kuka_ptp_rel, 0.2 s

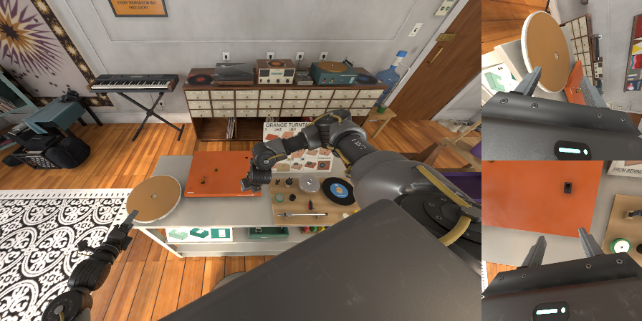R joints 72 37 -108 109 -59 -42 -21, 487 -243 111, 35 -2 -94, -6 -100 -1, 64. L joints -7 13 11 101 -38 -20 -104, 534 277 127, 85 -37 -37, 10 -59 80, 76. Torso joints 897. Base. Head -24 49. Camera 122 -31 790, 60 -27 -75, -41 -91 0

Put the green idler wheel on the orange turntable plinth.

R: PTP_REL {A1 -0.35, A2 5.27, A3 -1.96, A4 3.43, A5 1.19, A6 -2.07, A7 2.42}
L: PTP_REL {A1 0.04, A2 0.01, A3 -0.01, A4 -0.10, A5 0.01, A6 0.04, A7 -0.03}
